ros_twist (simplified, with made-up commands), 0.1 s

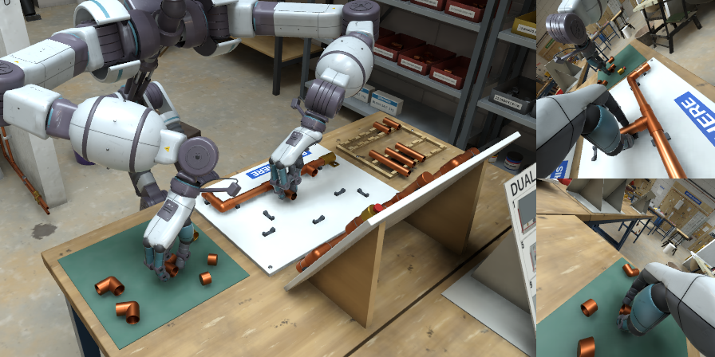R 779 -409 826, 0 1 -100, 17 -98 -1, 11, tips 22 36 153, 23 80 155, 9 54 93. L 735 -29 840, 11 0 -99, -7 100 -1, 8, tips 21 -40 153, 24 -80 155, 9 -56 79. Base. Camera 1481 -783 1607, -61 55 -57, 65 76 4

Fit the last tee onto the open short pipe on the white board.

right_twist: {linear: {x: 0.000, y: 0.000, z: 0.000}, angular: {x: 0.00, y: 0.00, z: 0.00}}
right_gripper: {position: 0.000}
right_thumb: {thumb_x: 0.000, thumb_y: -0.014, thumb_z: -0.009}
right_index: {index_x: 0.000, index_y: 0.010, index_z: -0.008}
right_middle: {middle_x: 0.000, middle_y: 0.000, middle_z: 0.000}
left_twist: {linear: {x: 0.000, y: 0.000, z: 0.000}, angular: {x: 0.00, y: 0.00, z: 0.00}}
left_gripper: {position: 0.013}
left_thumb: {thumb_x: 0.000, thumb_y: 0.041, thumb_z: -0.002}
left_index: {index_x: -0.010, index_y: -0.038, index_z: -0.001}
left_middle: {middle_x: 0.000, middle_y: 0.001, middle_z: 0.010}
cmd_vel: {linear: {x: 0.000, y: 0.000}, angular: {z: 0.00}}
